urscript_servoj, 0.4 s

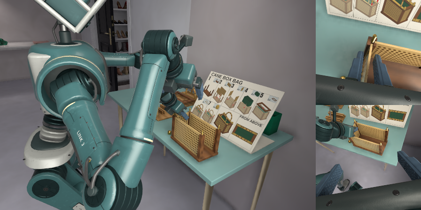R joints 26 65 22 132 -77 96 4, 352 -277 1121, 50 50 -71, 71 -70 1, 110. L joints 88 7 -103 98 -135 90 109, 503 -18 893, 65 14 -74, 21 -98 -1, 20. Torso joints 359. Base. Camera 107 -795 1321, 29 87 -40, 95 -31 2
servoj([0.4502, 1.1410, 0.3779, 2.3075, -1.3384, 1.6832, 0.0641]) # right
rq_move(0) # right
servoj([1.5277, 0.1138, -1.8014, 1.7141, -2.3503, 1.5693, 1.9042]) # left
rq_move(208) # left
set_torso([0.359])
set_base([0.000, 0.000, 0.0000])

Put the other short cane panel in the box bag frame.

servoj([0.5080, 1.1494, 0.2481, 2.3373, -1.3551, 1.6135, 0.0762]) # right
rq_move(89) # right
servoj([1.5726, 0.1218, -1.7838, 1.7350, -2.3056, 1.5834, 1.8958]) # left
set_base([0.000, 0.000, 0.0002])
